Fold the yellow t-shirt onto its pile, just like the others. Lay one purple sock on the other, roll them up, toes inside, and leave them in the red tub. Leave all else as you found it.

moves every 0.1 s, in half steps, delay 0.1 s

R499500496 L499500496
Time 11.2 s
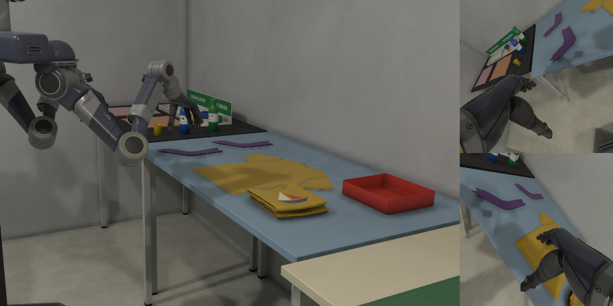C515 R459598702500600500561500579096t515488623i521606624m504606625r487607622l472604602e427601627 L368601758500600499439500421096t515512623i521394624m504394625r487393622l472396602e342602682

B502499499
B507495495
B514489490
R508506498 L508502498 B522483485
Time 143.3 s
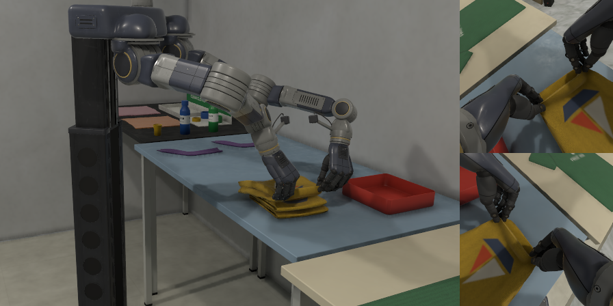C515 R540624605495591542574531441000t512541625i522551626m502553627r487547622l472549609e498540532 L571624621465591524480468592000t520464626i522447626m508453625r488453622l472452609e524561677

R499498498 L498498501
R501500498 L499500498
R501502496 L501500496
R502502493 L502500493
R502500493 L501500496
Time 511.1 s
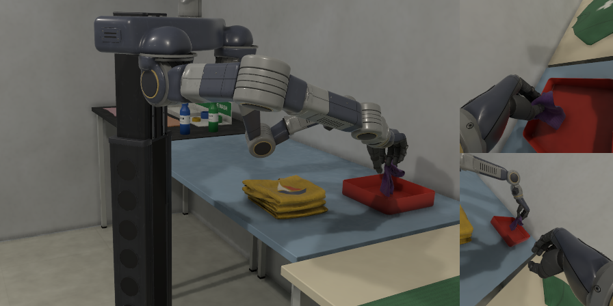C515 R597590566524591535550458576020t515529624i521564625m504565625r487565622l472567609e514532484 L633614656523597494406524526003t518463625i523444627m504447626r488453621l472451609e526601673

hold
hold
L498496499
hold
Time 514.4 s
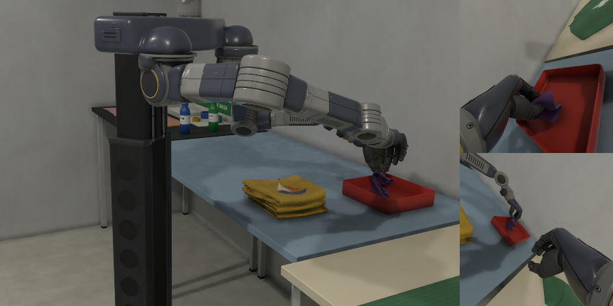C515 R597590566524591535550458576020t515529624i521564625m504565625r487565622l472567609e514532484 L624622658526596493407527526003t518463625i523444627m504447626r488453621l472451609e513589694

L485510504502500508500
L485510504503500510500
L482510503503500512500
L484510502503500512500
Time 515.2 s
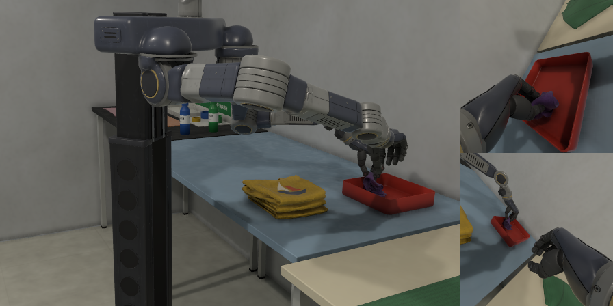C515 R597590566524591535550458576020t515529624i521564625m504565625r487565622l472567609e515532484 L618627660513599496405514527003t518463625i523444627m504447626r488453621l472451609e513587695

L502498499504500513500
L506498498508500527500e565460517
L509500495509500531500
L511500495509500531500
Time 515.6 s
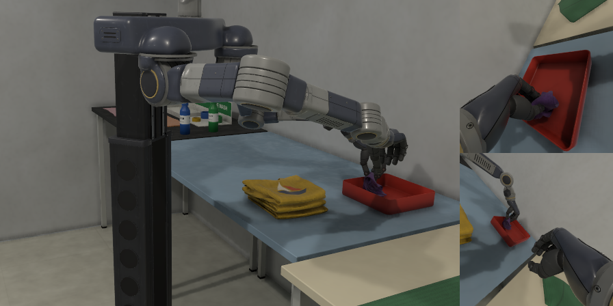C515 R597590566524591535550458576020t515529624i521564625m504565625r487565622l472567609e514532484 L619627660500600500404500527003t518463625i523444627m504447626r488453621l472451609e520583697

L511498495509500531500
L509498495509500531500
L510500497509500531500
L510500497511500530500
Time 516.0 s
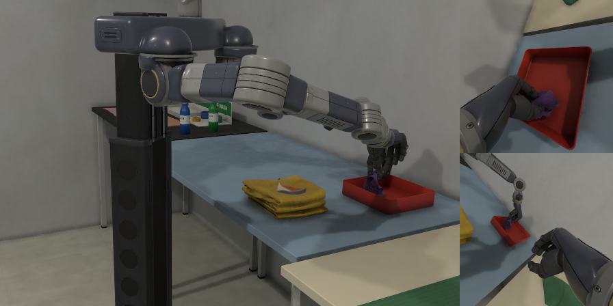C515 R597590566524591535550458576020t515529624i521564625m504565625r487565622l472567609e514532484 L621628659476597506407475526003t518463625i523445627m504447626r488453621l472451609e536575696

L511500495511500530500e572460469
L511502495509500531500
L512502497509500531500
L511502495509502531500
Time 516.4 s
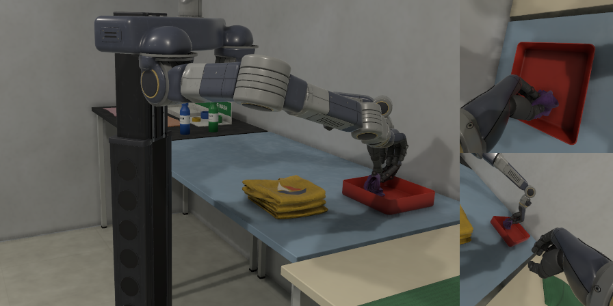C515 R597590566524591535550458576020t515529624i521564625m504565625r487565622l472567609e514531484 L623628659453587512416451523002t518463625i523445627m504447626r488453621l472451609e551567690

L511504495509502531500
L512506497511500530500
L510504497509500526500
L508504498508500521500
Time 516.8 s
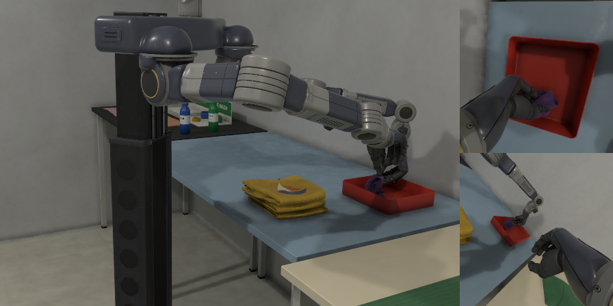C515 R597590566524591535550458576020t515529624i521564625m504565625r487565622l472567609e514531484 L625629658434573518430431520002t518463625i523445627m504447626r488453621l472451609e565562675

L503502497505500517500
L499500498503500512500
hold
hold
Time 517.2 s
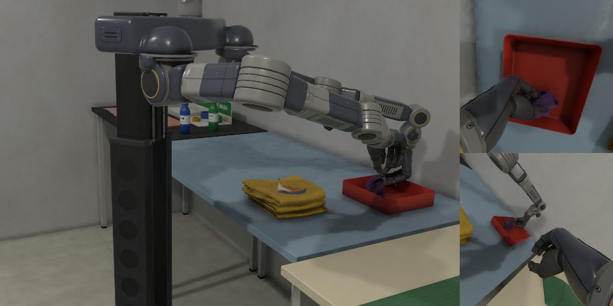C515 R597591566523591535550458576020t515529624i521564625m504565625r487565622l472567609e514531484 L627630658426564520439423518002t518463625i523445627m504447626r488453621l472451609e574559658

hold
L494498500
hold
hold
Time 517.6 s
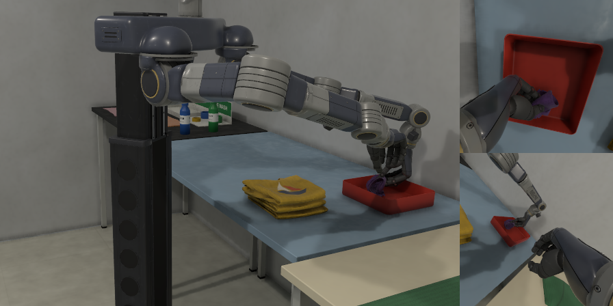C515 R597590566524591535550458576020t515529624i521564625m504565625r487565622l472567609e514531484 L627630658426564520438423518002t518463625i523445627m504447626r488453621l472451609e574559658

L499498498499500496500
L503498497498500494500
L501500498498500494500
L501500498498500494500
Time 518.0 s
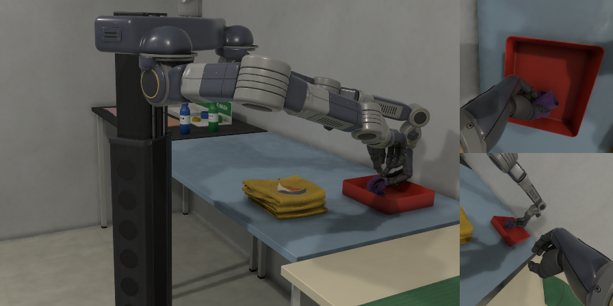C515 R597590566524591535550458576020t515529624i521564625m504565625r487565622l472567609e514531484 L628630657428566520436425518002t518463625i523445627m504447626r488453621l472451609e574559659

L503500497498500492500
L503500495498500492500
L501502498498500494500
L503502497498500494500
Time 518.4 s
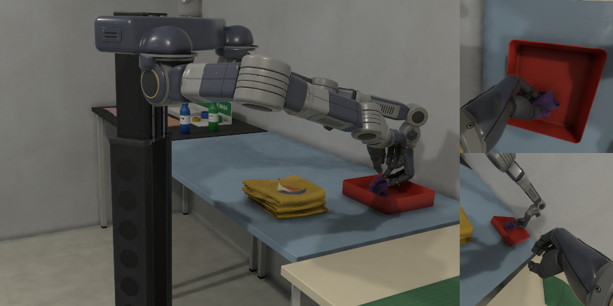C515 R597590566524591535550458576020t515529624i521564625m504565625r487565622l472567609e514531484 L629631657431570519433429520002t518463625i523445627m504447626r488453621l472451609e572560662

L503502497498500492500
L503502497498500492500
L503504497498500492500
L505504495498500492500
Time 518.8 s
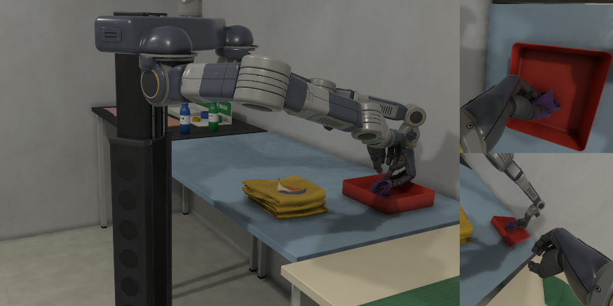C515 R597590566524591535550458576020t515529624i521564625m504565625r487565622l472567609e514531484 L631632656435574518429433521002t518463625i523445627m504447626r488453621l472451609e571560664

L505504496498498492500
L503502497498498494500
L499500498499500496500
hold
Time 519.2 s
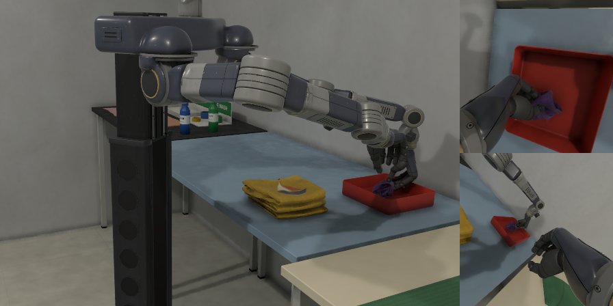C515 R597590566524591535550458576020t515529624i521564625m504565625r487565622l472567609e514531484 L633633656439577516426437521002t518463625i523445627m504447626r488453621l472451609e570561666

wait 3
L496498499
hold
L494498500
hold
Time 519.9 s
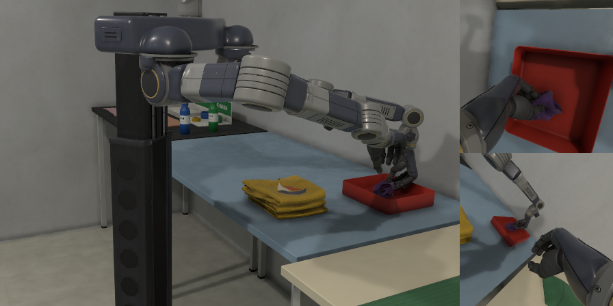C515 R597590566524591535550458576020t515529624i521564625m504565625r487565622l472567609e514531484 L633633656439578516425437521002t518463625i523445627m504447626r488453621l472451609e570562667

hold
hold
L501500498499500498500
L505502496498500494500
L503504497500500492500
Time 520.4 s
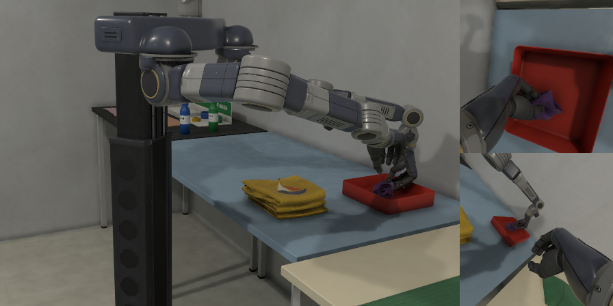C515 R597590566524591535550458576020t515529624i521564625m504565625r487565622l472567609e514531484 L633633656440578516425437521002t518463625i523445627m504447626r488453621l472451609e570562667

L503504497500500492500
L503502497498500494500
L503502497498500494500
L501504498498500492500
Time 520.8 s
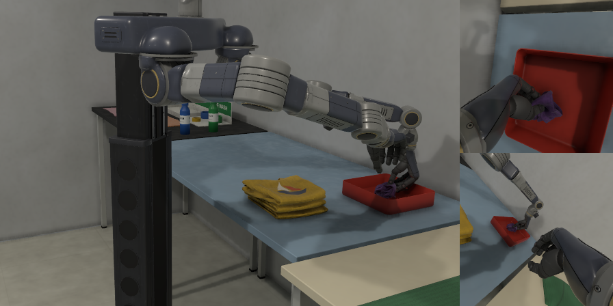C515 R597590566524591535550458576020t515529624i521564625m504565625r487565622l472567609e514531484 L635634655444581515422442522002t518463625i523445627m504447626r488453621l472451609e569563668

L501504498498500492500
hold
hold
hold
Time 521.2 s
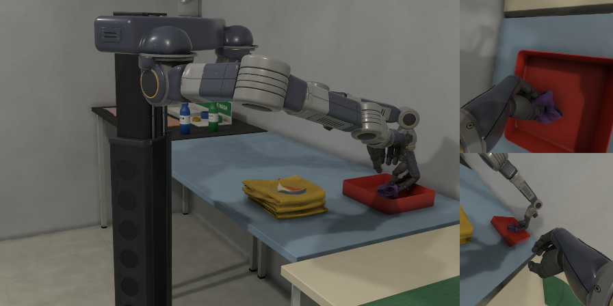C515 R597590566524591535550458576020t515529624i521564625m504565625r487565622l472567609e514531484 L636635655447584514419445522003t517463625i523445627m504447626r488453621l472451609e567564670

hold
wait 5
L498500501498500492500t501469486i496520492m501509496r500499500e492498517
L498500501496500485500t500480492i497512495m500503498r500496500l499495501
L496500501495500483500t498496497i498499498m500495499r499488501l499488501
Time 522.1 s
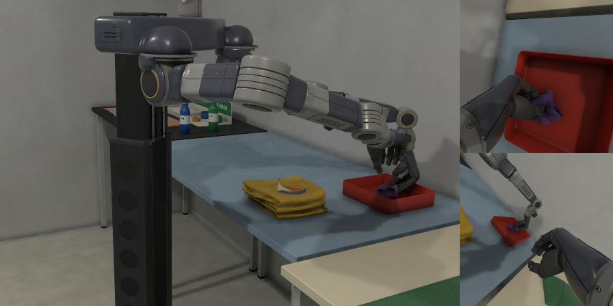C515 R597591566524591535550458576020t515529624i521564625m504565625r487565622l472567609e514531484 L636636655451586514417449523003t518463625i524445627m504447626r488453621l472451609e567564672

L498500499495500483500t497506499i498494498m500491499r499486501l499485501
L499500498495500481500t498507499i498492498m501491499r500491500l500490500
L499500498493500481500t498507500m501493499r501493500l501494499
L498500499493500481500t499505500m500497500l501495499
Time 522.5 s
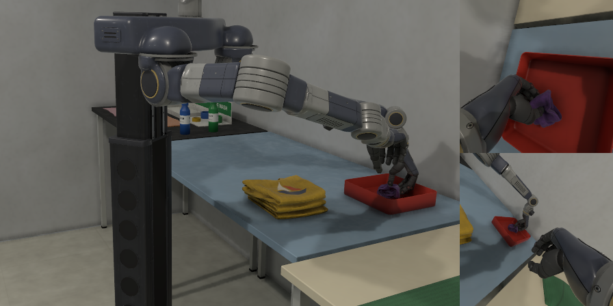C515 R597590566524591535550458576020t515529624i521564625m504565625r487565622l472567609e514531484 L637636655463592510411462525016t515468624i521437625m504437625r487440622l472437610e560567680

L498498501495500481500i499500500m499500500l501495499
Lt501500500i500499500m500499500r500501500l500498500
L498500501499500496500t501493499i500502500m500501500r500503500l499503500
Lt501488498i500504499m500501499
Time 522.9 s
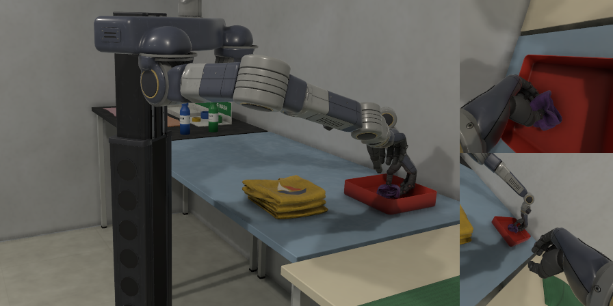C515 R597590566524591535550458576020t515529624i521564625m504565625r487565622l472567609e514531484 L637636655473596507408472526021t515471624i521435625m504435625r488437622l473434609e554570685

Lt502484496i500507498m500503499
hold
Lt501493498i500503499l500501500
Lt500497499i500501500r500501500
Lt500499500l500501500
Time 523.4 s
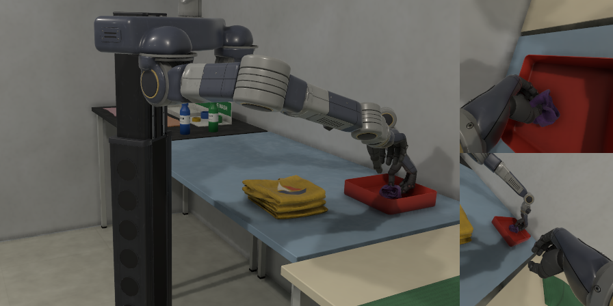C515 R597590566524591535550458576020t515529624i521564625m504565625r487565622l472567609e514531484 L638636655473596507407472526009t515462622i521439624m504437624r488440622l472438609e554570685

Lt500499500i500500501m500500501
L498500499498500492500t500504501i500497501m500497501r499497500l500497500
L499500498496500485500t500511502i500493501m500493501r499491500l500491500
L498500499495500483500t500515501i500490500m500491500r500488500l500490500
L498498499495500483500t500514501l498490500
